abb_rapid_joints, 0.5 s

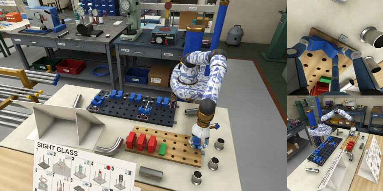R joints -31 58 -40 69 38 60 -11, 657 94 43, 9 -1 -100, 100 0 9, 55, tips 0 -78 146, 12 7 147, -12 8 147. Torso joints 536. Base. Camera 1293 -19 818, -77 -21 -60, -26 97 -1
MoveAbsJ [-30.9,57.9,-40.4,69.4,37.6,60.1,-11.5], vmax, fine, tool0;
g_MoveTo 54.9;
Set_thumb [0.0,-77.7,145.6];
Set_index [12.3,7.3,147.5];
Set_middle [-12.2,7.6,147.3];
Set_torso [536.5];
Set_base [0.0,0.0,0.0];

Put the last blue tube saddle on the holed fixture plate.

g_MoveTo 32.7;
Set_thumb [0.0,-63.5,149.0];
Set_index [-1.0,-5.0,141.3];
Set_middle [0.9,-4.6,141.1];
